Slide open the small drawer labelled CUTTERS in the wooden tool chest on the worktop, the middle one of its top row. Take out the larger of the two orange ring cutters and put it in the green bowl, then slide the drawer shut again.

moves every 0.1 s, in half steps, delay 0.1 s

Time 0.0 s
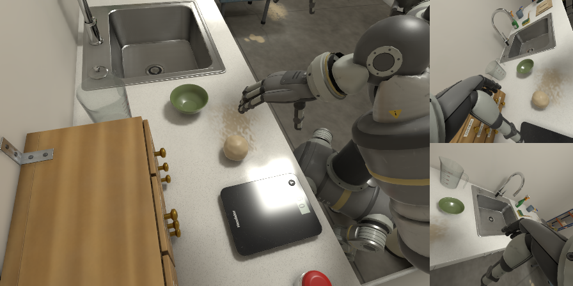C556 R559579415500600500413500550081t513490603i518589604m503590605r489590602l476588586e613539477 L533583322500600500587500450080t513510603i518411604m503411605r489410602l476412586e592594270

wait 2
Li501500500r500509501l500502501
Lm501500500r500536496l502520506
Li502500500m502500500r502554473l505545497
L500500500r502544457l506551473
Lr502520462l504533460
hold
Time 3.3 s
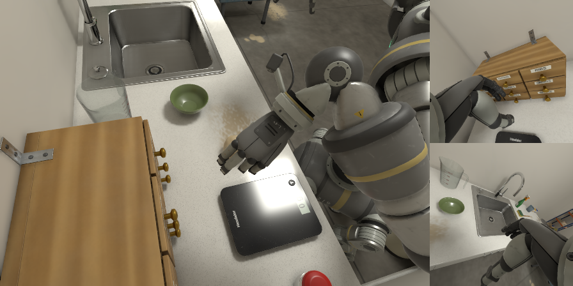C556 R559579415500600500413500550081t513490603i518589604m503590605r489590602l476588586e613539477 L516594305477597510570510571036t512486605i520436605m505436605r492466556l482467550e593593269

L483514480509466514500e500494500
L483514480508466516500e496496502
L483514480508466516500e492498504
L482514481507466518500e493496502
L483514480507466518500e494498501
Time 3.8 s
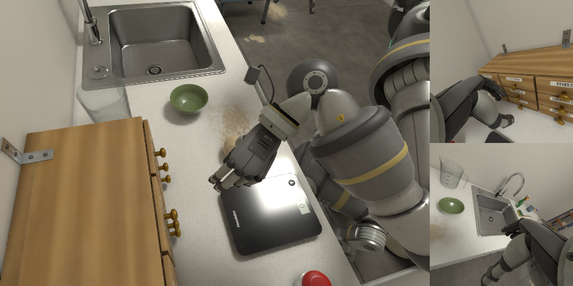C556 R559580415500600500413500550081t513490603i518589604m503590605r489590602l476588586e613539477 L511598300460592507540511591036t512486605i520436605m505436605r492466556l482467550e592593270

L484514481507468518500e489506504
L482514481507468520500e485510506
L479516482506468522500
L482514481506470522500
L483516480506470522500
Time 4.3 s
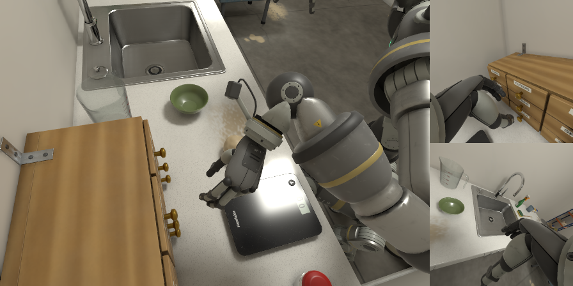C556 R559579415500600500413500550081t513490603i518589604m503590605r489590602l476588586e613539476 L505602294444583498509509599036t512486605i520436605m505436605r492466556l482467550e590594271

L480516480506470525500
L482516481505472524500
L483514482503476522500
L487512488503480520500
L490510490502486514500
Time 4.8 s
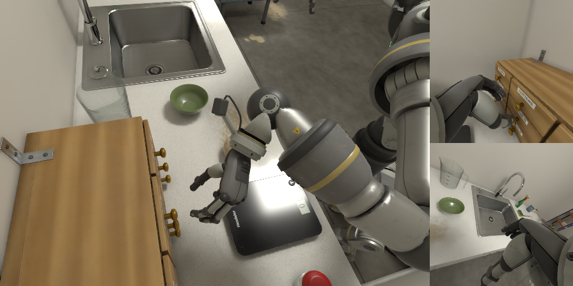C556 R559579415500600500413500550081t513490603i518589604m503590605r489590602l476588586e613539477 L500605289430570485482503598036t512486605i520436605m505436605r492466556l482467550e587593272

L494504495501492508500
L497502498
L498500499500498503500
hold
L500500500500500500500
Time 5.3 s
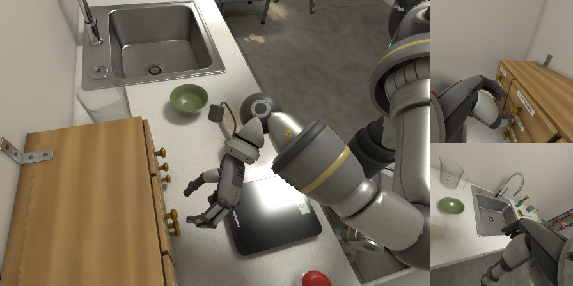C556 R559579415500600500413500550081t513490603i518589604m503590605r489590602l476588586e613539477 L498606287426564480474500597036t512486605i520436605m505436605r492466556l482467550e586593272

hold
Lt500498500
L494506498t500495500i500504500m500504500
L482516494t500494500i500505500m500505500
L473522492t500494500i500505500m500505500
L469526492t500495500i500505500m500505500
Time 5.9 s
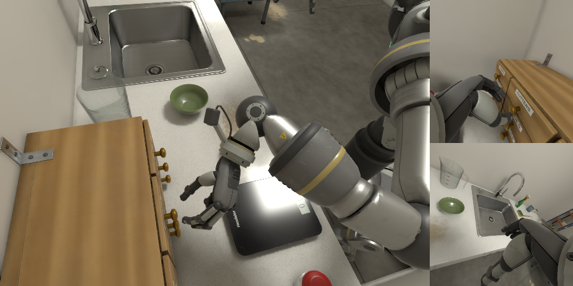C556 R559579415500600500413500550081t513490603i518589604m503590605r489590602l476588586e613539477 L496608286426564480474500597028t513481605i520440605m505440605r492466556l482467550e585593272

L473524492t500495500i500505500m500505500
L479518494t500495500i500505500m500505500
L488510496t500495500i500505500m500505500
Lt500500499i500505500m500505500
Lt500500499i500505500m500500499
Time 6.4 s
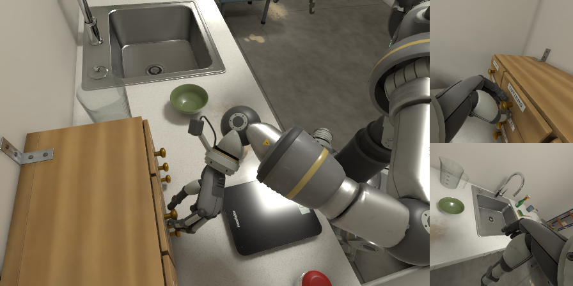C556 R559579415500600500413500550081t513490603i518589604m503590605r489590602l476588586e613539477 L490613285426564480474500597016t513476605i520448605m505446606r492466556l482467550e582592274

Li500505500m500499499
Li500505500
L500500500i500506500
Lt500495499i500502499m500502500r500500499l501500499
Lt500490498i499504498m500504499r500500498l501500498
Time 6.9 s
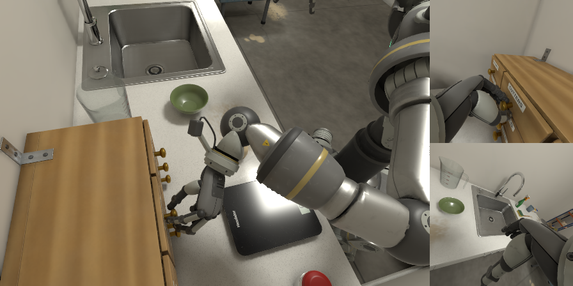C556 R559579415500600500413500550081t513490603i518589604m503590605r489590602l476588586e613539476 L490613285426564480474500597015t513478604i520453606m505446605r492466556l482467550e582592274

Lt501487496i498504497m500505498r500500497
Li498505497l501500498
Lt501487496i499506497m500505498r500500498l501500498
Lt500486496i499507497m500506498r500500498
L510500503t500485495i499508497r500500498l500500498
L521500506t500483494i498508497m499507497r500500498l500500498
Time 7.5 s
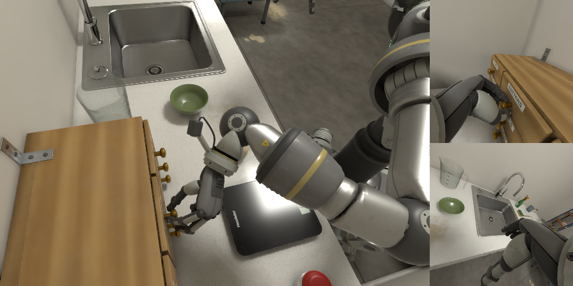C556 R559580415500600500413500550081t513490603i518589604m503590605r489590602l476588586e613539476 L490613285426564480474500597011t514474604i520453605m505448604r492466552l483467547e582591274

L540500510r500500498l500500498
L558500513t499483494i498509497m499508497r500500498l500500498
L570500517m500508497r500500498
L573500520
L574500521
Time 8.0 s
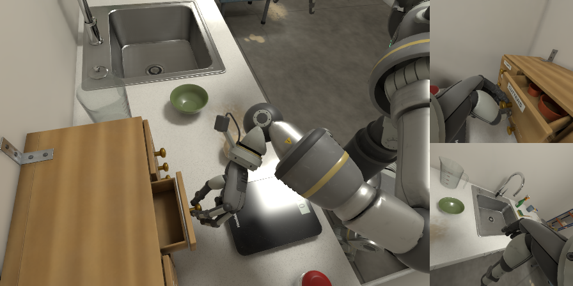C556 R559579415500600500413500550081t513490603i518589604m503590605r489590602l476588586e613539477 L503613288426564480474500597010t514474604i520454605m505448604r492467549l482467544e589595271

L573500520
L567500518r500499499l500499499
L556500515
L540500510e520500497
L525500506e512490497
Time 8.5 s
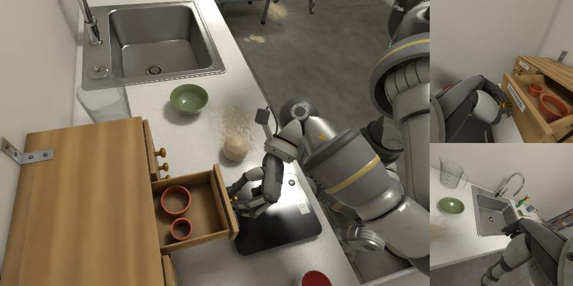C556 R559580415500600500413500550081t513490603i518589604m503590605r489590602l476588586e613539476 L520613293426564480474500597010t514474604i520454605m505448604r492466548l482466543e598600269

L513500502
Lt498482494r500499499l500499500
hold
hold
L503500500t498487496i498505498m500505498
L504500501t499496499i499502499m500501499
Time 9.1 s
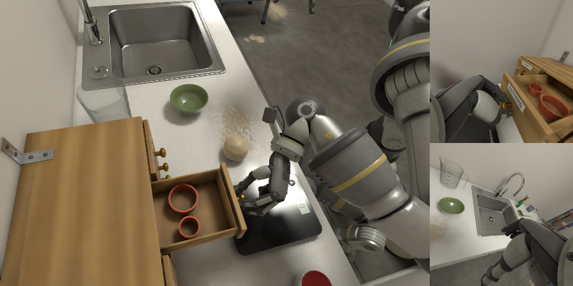C556 R559580415500600500413500550081t513490603i518589604m503590605r489590602l476588586e613539476 L522613293426564480474500597010t514475604i520455605m505449604r492465547l482465543e600599268

L504498501t500500499i500499500m500499500e504492498
L502494501t500501500e502490497
L504480501496506495500i500499500m500499500
L509466502494516491500t499500500i500499500m500499500
L510462500492524487500t500503500i500496500m500497500e521518498
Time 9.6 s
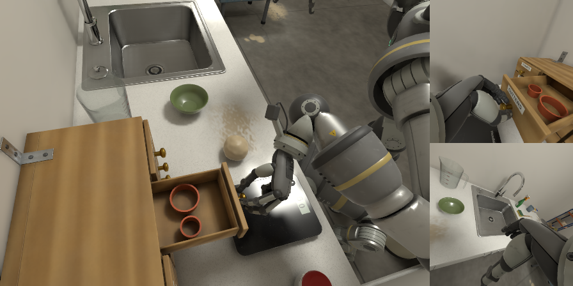C556 R559579415500600500413500550081t513490603i518589604m503590605r489590602l476588586e613539477 L523611293427566481477502597014t514477604i520453605m505446605r492465547l482465543e601598268

L506464499492528484500t499506500i500490500m500493500r500501503l500500501
L502468501490530483500t499508500i500487500m500491500l500502504
L500470500490532483500t499505500i500489500m500494500r500501506l500501503
L501474498489532482500t499502500l501502503
L498478499489530482500l501501503
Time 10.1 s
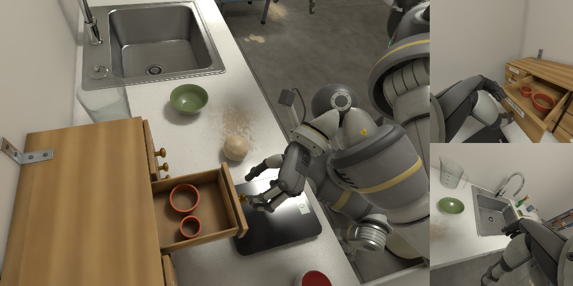C556 R559579415500600500413500550081t513490603i518589604m503590605r489590602l476588586e613539477 L525602294434575495505511599033t513484604i520439605m505438605r492466552l482466546e606601268

L493482500490530483500r500500502
L488484499490532483500
L487488498490532483500r500500502l500500501e507492498
L481490498490530483500l500500501
L478494499490530483500
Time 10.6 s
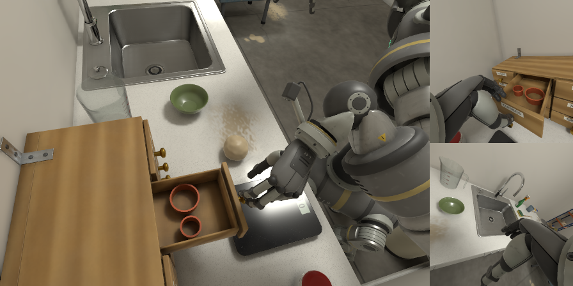C556 R559579415500600500413500550081t513490603i518589604m503590605r489590602l476588586e613539477 L523598294447585504535517592033t513484604i520438605m505438605r492466555l482467549e609600267

L476496499489532482500
L473498500488532483500
L473498500489530484500
L471500498490530483500e478502503
L470502500490532483500e474504505
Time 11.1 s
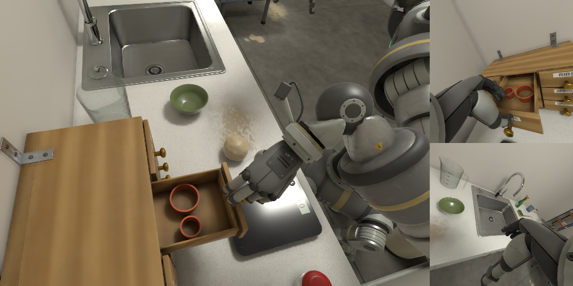C556 R559579415500600500413500550081t513490603i518589604m503590605r489590602l476588586e613539477 L517597294463593508562518577033t513484604i520438605m505438605r492466556l482467550e606598267

L467504500490532483500e474494505
L467502500490530483500
L467502500489530482500
L467502500490530483500
L468504499490530483500
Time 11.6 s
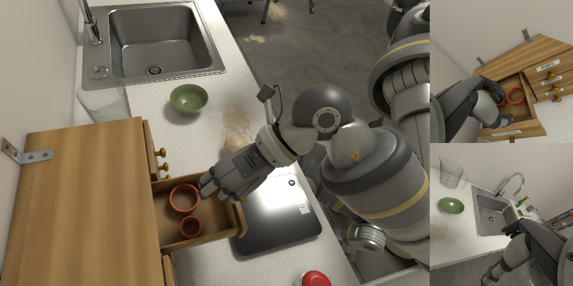C556 R559579416500600500413500550081t513490603i518589604m503590605r489590602l476588586e613539477 L508598294482598507583512554033t513484604i520438605m505438605r492466556l482467550e598596268

L470504500490530483500
L470504503489528484500
L474504501491526486500
L482502501493520490500
L487500500495512494500
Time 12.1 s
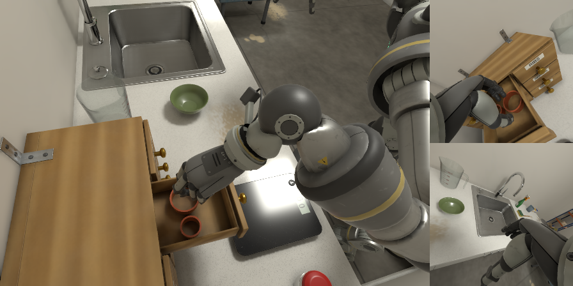C556 R559580415500600500413500550081t513490603i518589604m503590605r489590602l476588586e613539477 L501599294498600501595502530033t513484604i520438605m505438605r492466556l482467550e590592271

L493500500498506496500
hold
L500500500500502500500
L500500500
hold
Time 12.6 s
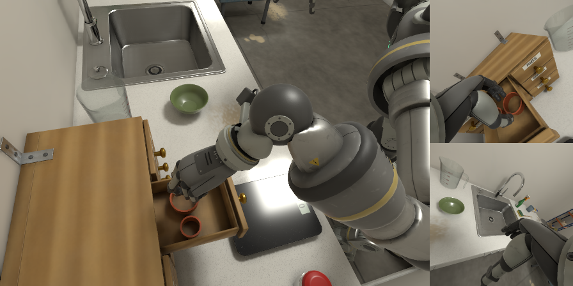C556 R559579415500600500413500550081t513490603i518589604m503590605r489590602l476588586e613539477 L500599294500600500597500526033t513484604i520438605m505438605r492466556l482467550e588591271

hold
L500520500t500497500i500503500m500503500
L500538500t500495500i500504500m500504500
L500548500i500504500
L502548501t500496500i500504500m500504500
L502542501t500496500i500504500m500504500
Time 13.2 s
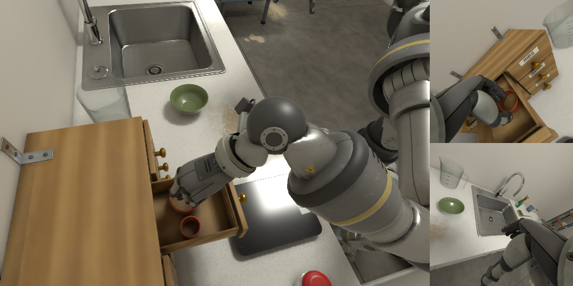C556 R559579415500600500413500550081t513490603i518589604m503590605r489590602l476588586e613539477 L500606294500600500597500526026t513480604i520442605m505441605r492466556l482467550e590593271

L500530500t500496500i500504500m500504500
L500514500t500496500i500504500m500504500
L500504500t500496500i500504500m500504500
Lt500496500i500504500m500504500
Lt500496500i500504500m500504500
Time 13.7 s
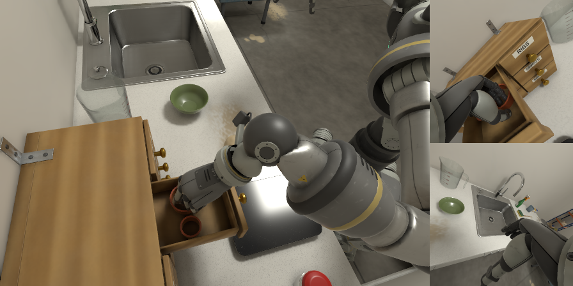C556 R559579415500600500413500550081t513490603i518589604m503590605r489590602l476588586e613539477 L500612294500600500597500526014t513474604i520448605m505447605r492466556l482467550e592594270

Lt500496500i500504500m500504500
Lt500496500i500504500m500504500
Lt500496500i500505500m500504500
Lt500496500i500505500m500504500
Lt500496500i500505500m500504500
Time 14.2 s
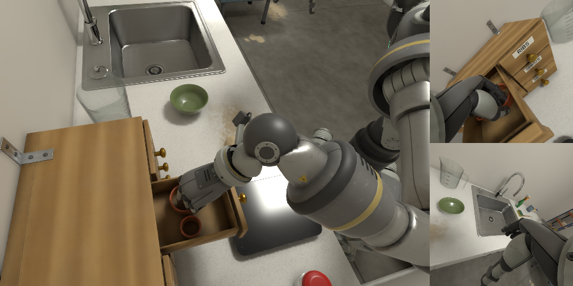C556 R559579415500600500413500550081t513490603i518589604m503590605r489590602l476588586e613539477 L500612294500600500597500526003t513469604i520454605m505453605r492466556l482467550e592594270

L500496500t500498500i499501500m501500500
L502478501t500493498i499502499m500501499r500500499
L503458500t501491496i498503498m500502498r500500497l500500498
L504442501t501491497m499505498l501500498
L504438501i499505498m500506498
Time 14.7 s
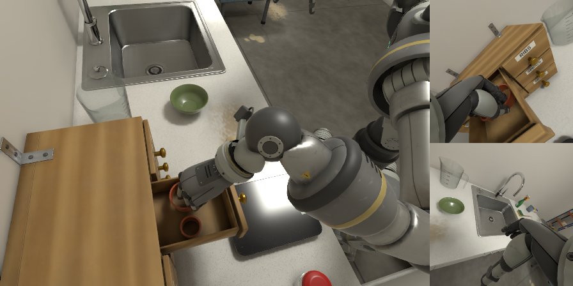C556 R559580415500600500413500550081t513490603i518589604m503590605r489590602l476588586e613539477 L501608294500600500597500526000t513467605i520455606m505454605r492466555l482467549e591594270

L503450502r500500498l501500498
L502468501m500504498r500500498
L500484500
Li499504499r499500498l500500498
hold
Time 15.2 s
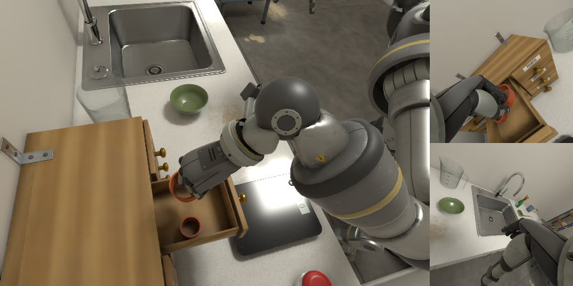C556 R559579415500600500413500550081t513490603i518589604m503590605r489590602l476588586e613539477 L501597294500600500597500526000t513467605i520456605m506455605r492466551l483467546e587592272

hold
L498500529500504500500r500499499l500499499
L496502559500508500500
L493502590500512500500
L493506605500516500500
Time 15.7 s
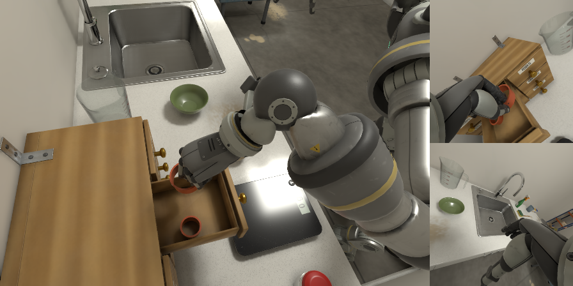C556 R559579415500600500413500550081t513490603i518589604m503590605r489590602l476588586e613539477 L501597300500600500597500523000t513467605i520456606m506455605r492466549l482467544e585591272

L493514612500518500500r500499499l500499499
L493524612500518500500
L494536608500518500500
L493544605500518500500
L493550602501520498500
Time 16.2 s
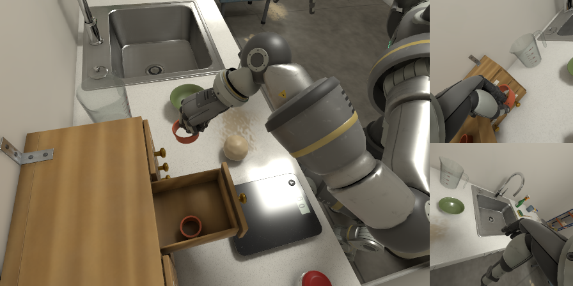C556 R559579415500600500413500550081t513490603i518589604m503590605r489590602l476588586e613539477 L499602329500600499600500508000t513467605i520456606m506455605r492465548l482466543e575586277

L493550602503520500500
L493552602502520501500
L493552602500520500500
L493552602500520500500e450472547
L494552601502518501500e450468553
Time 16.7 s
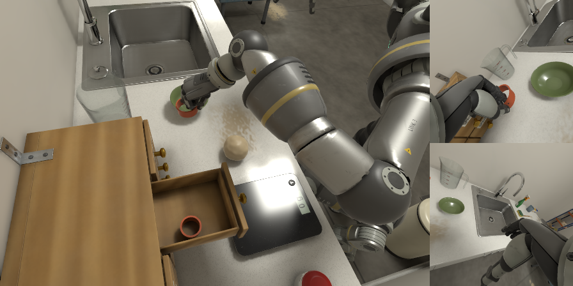C556 R559579415500600500413500550081t513490603i518589604m503590605r489590602l476588586e613539477 L497615356500600500599500490000t513467605i520456606m506455605r492465548l482465543e563581287

L495548596502518501500e451472558
L495546589500518500500e453474562
L495538574500514500500e462478554
L495526554500510500500e473484542
L499514532
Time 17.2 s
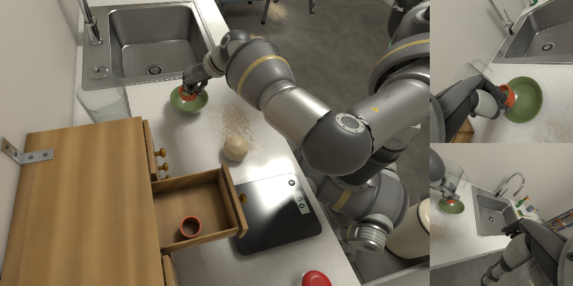C556 R559580415500600500413500550081t513490603i518589604m503590605r489590602l476588586e613539477 L496628380500600500597500474000t513467605i520456606m506455605r492465548l482465543e551574302

L499506514502502501500
hold
hold
L500500500
hold
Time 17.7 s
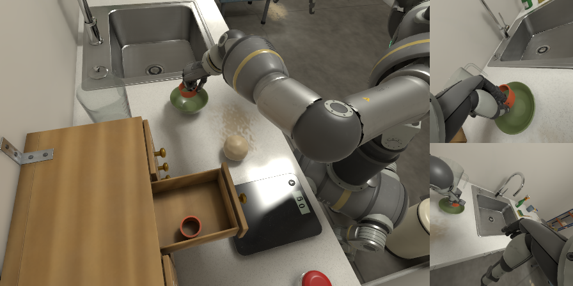C556 R559580415500600500413500550081t513490603i518589604m503590605r489590602l476588586e613539477 L495630385500600500596500472000t513467605i520456606m506455605r492465548l482465543e548573305

hold
hold
L500524500
L500546500
L501556498e494502508
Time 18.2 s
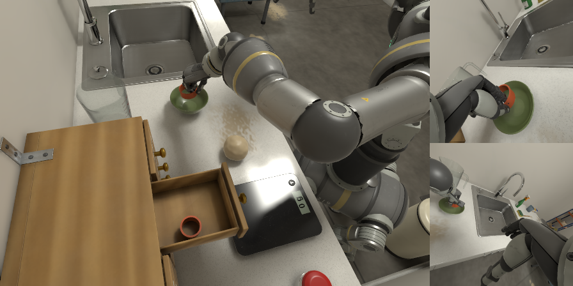C556 R559579415500600500413500550081t513490603i518589604m503590605r489590602l476588586e613539477 L496633385500600500596500472000t513467605i520456606m506455605r492465548l482465543e548573305

L500554500
L500540500
L500526500e496498509
L500512500
L500504500
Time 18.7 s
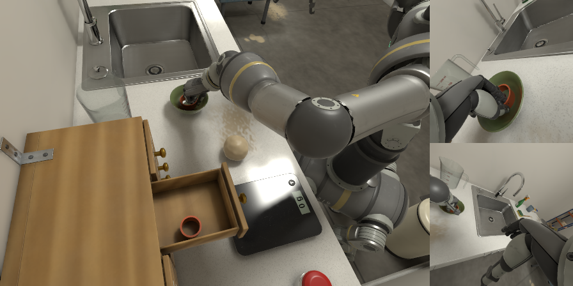C556 R559579415500600500413500550081t513490603i518589604m503590605r489590602l476588586e613539477 L496644385500600500596500472000t513467605i520456606m506455605r492465548l482465543e547574308

hold
Lt502491497
Lt502493498i500503499m499503499
L497498500t500498500i500501500m500501500
Lt499500500i500499500m500499500
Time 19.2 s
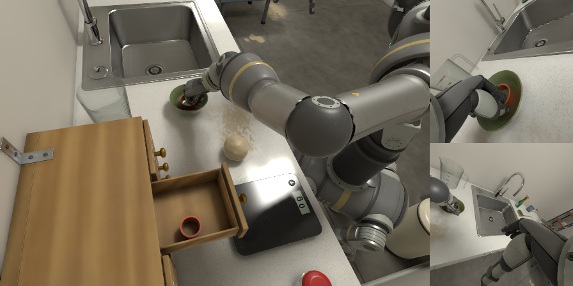C556 R559579415500600500413500550081t513490603i518589604m503590605r489590602l476588586e613539477 L496644385500600500596500472000t513467605i520456606m505455605r492465548l482465543e547574308

L497500500t500501500
Li500499500
L500498500t500501500i500498500m500499500
L500490500t500503500i500496500m500497500
L500470500t500506500i500492500m500493500r500500502l500500501
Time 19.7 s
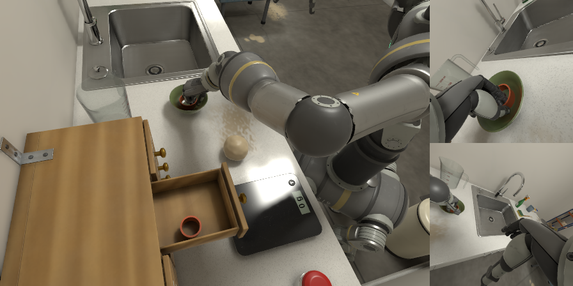C556 R559579415500600500413500550081t513490603i518589604m503590605r489590602l476588586e613539477 L495644385500600500596500472003t513469605i520454606m506454605r492465548l482465543e546574308

L502446497l501502502
L509424484t500503499r500502503l500501504
L520418467500500503500r500502503
L530438440501498508500r500502503l500500502
L541464416500496510500r500500502l500500501
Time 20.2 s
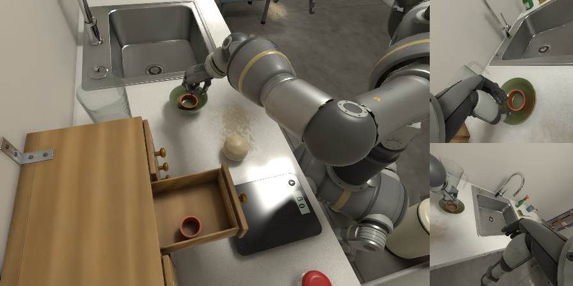C556 R559579415500600500413500550081t513490603i518589604m503590605r489590602l476588586e613539477 L498627380498600501596502472015t513474604i520447606m506447605r492467552l482467547e551570302

L547482405503496510500r500500502l500500501
L548486403503496510500l500500501
L546486402502496511500l500500501
L546484402502496511500r500499501l500500501
L548486403502496511500l501500502e606592452
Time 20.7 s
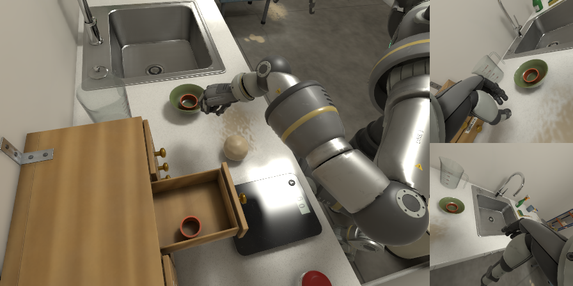C556 R559579415500600500413500550081t513490603i518589604m503590605r489590602l476588586e613539477 L510622355488599503596513476015t513474604i520447606m506447605r492467554l482467549e572587279

L548488403500494510500e609584465
L546488402500494510500
L545486404502496511500
L546488402502494514500
L546490402504492515500
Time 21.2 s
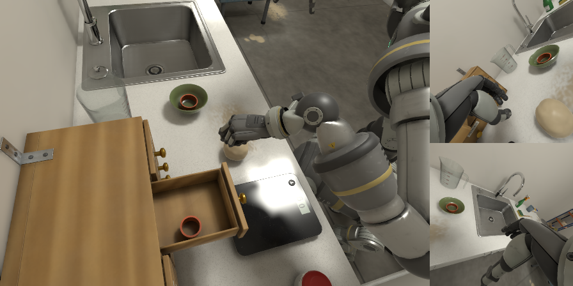C556 R559579415500600500413500550081t513490603i518589604m503590605r489590602l476588586e613539477 L522618329477597503595523480015t513474604i520447606m506447605r492466555l482467550e602611271

L546492402504492521500e626564522
L546496402504490525500
L544498408504490525500
L536498419505490524500
L514500438504492518500
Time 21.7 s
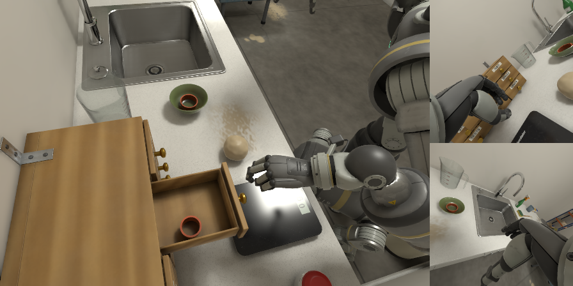C556 R559579415500600500413500550081t513490603i518589604m503590605r489590602l476588586e613539477 L532616306459591504590541488015t513474604i520447606m506447605r492466555l482467550e633628278

L492500457503496512500
L475500474501498506500
L465502484
L450500487
L438502483
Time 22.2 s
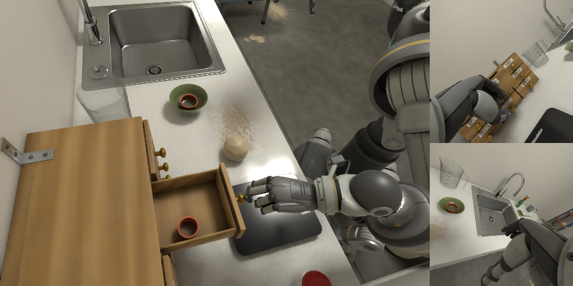C556 R559579415500600500413500550081t513490603i518589604m503590605r489590602l476588586e613539477 L529616295450587504586550493014t513474604i520447606m506448605r492466555l482467550e637632282

L427502480m500497501
L423502480500500500500
L421502478m499496501
L423502480m499495501
L436502482
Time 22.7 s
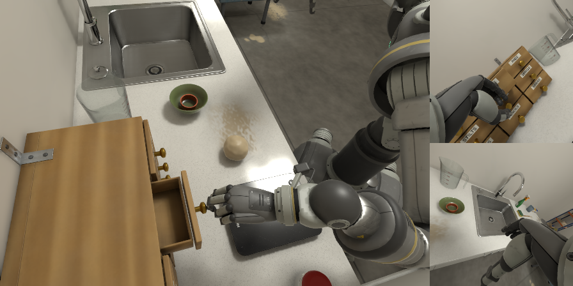C556 R559579415500600500413500550081t513490603i518589604m503590605r489590602l476588586e613539477 L509616290450587504586550492014t513475604i520447606m505448605r492466555l482467550e621628277

L451502486
L466500489m500496501
L475500494m500496502
L482500497
L487500498
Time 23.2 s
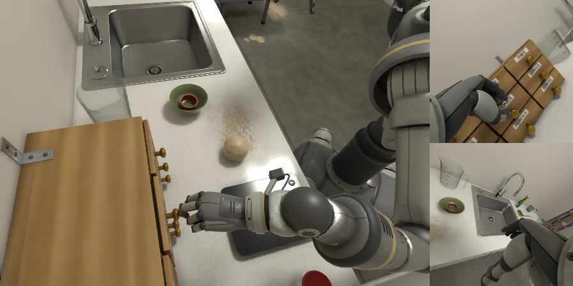C556 R559579415500600500413500550081t513490603i518589604m503590605r489590602l476588586e613539477 L499616287450587504586550492015t513475604i520447606m505446605r492466555l482467550e611624275

L488502499
L490502497
L490504497m501493502
Lm501491502
Lm501489503
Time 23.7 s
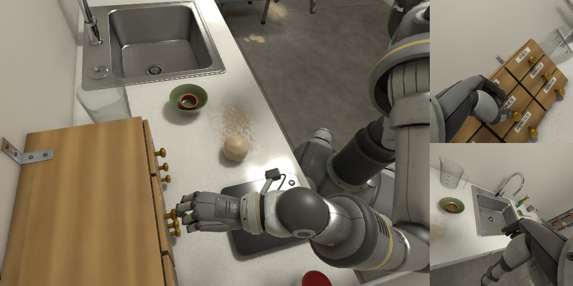C556 R559579416500600500413500550081t513490603i518589604m503590605r489590602l476588586e613539477 L497616286450586504586551492012t513475604i520447606m505452603r492466555l482467550e609623275

Lm500487504
L500504500t500502500i500499499m500485504
L519496504t500505501i500495500m500479504
L542484511t500508500i500492500m500475502
L570472520t500510500i500490500m499479499
L586464525t500508500i500492500m500497499
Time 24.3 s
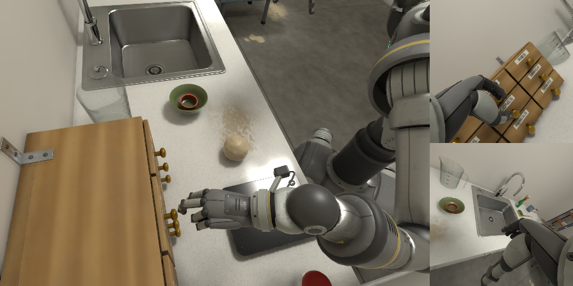C556 R559580415500600500413500550081t513490603i518589604m503590605r489590602l476588586e613539477 L503614288450586504586550493032t513480605i520441606m505430607r492466555l482467550e612624275

L580468523m500506499e552508504
L564474518m500509500
L542482511
L525490506m500502500
hold
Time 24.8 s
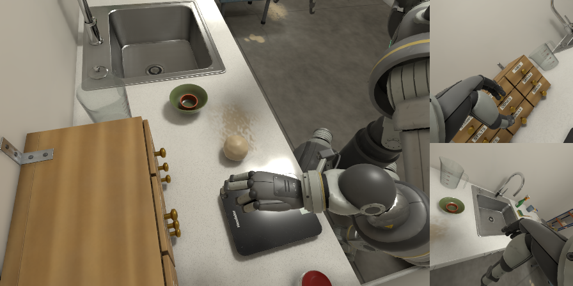C556 R559579415500600500413500550081t513490603i518589604m503590605r489590602l476588586e613539477 L520607292450586504586550493040t513487605i520434606m505434606r492466555l482467550e623627276

hold
L500500500
hold
hold
hold
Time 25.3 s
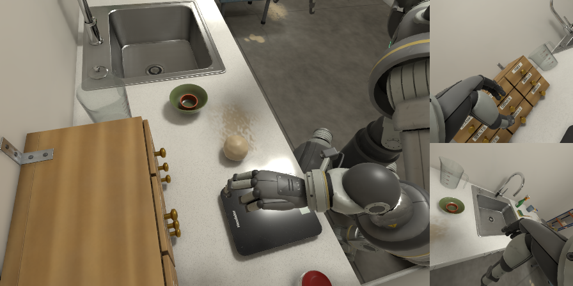C556 R559579415500600500413500550081t513490603i518589604m503590605r489590602l476588586e613539477 L521606293450587504586550493040t513487605i520434606m505434605r492466555l482467550e624627276

hold
hold
hold
hold
hold
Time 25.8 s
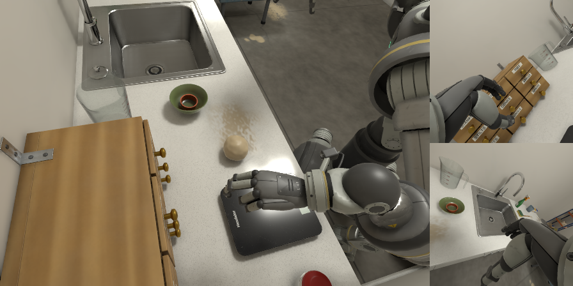C556 R559579415500600500413500550081t513490603i518589604m503590605r489590602l476588586e613539477 L521606293450587504586550493040t513487605i520434606m505434605r492466555l482467550e624627276

done
